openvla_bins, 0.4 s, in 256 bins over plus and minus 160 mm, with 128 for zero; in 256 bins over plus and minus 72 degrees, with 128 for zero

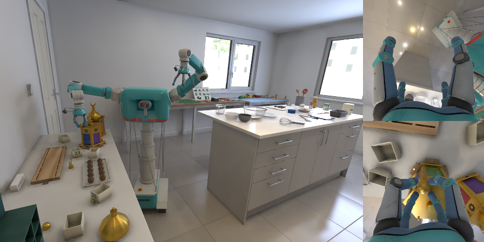R -723 28 1300, -4 96 27, 21 -26 94, 33, tips 0 -23 123, 23 0 123, 0 23 123, -23 0 123. L 14 -265 1316, -4 96 27, -100 -3 -6, 126, tips 0 73 123, 73 0 123, 0 -73 123, -73 0 123. Base. Camera 577, 4 -96 -27

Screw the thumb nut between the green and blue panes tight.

128 128 127 128 128 128 39 128 134 128 121 128 128 128 122 129 134 128 128 128 128 128 128 128 128 255 128 128 128 128 128 128 128 128 128 128 128 128 128 128 128
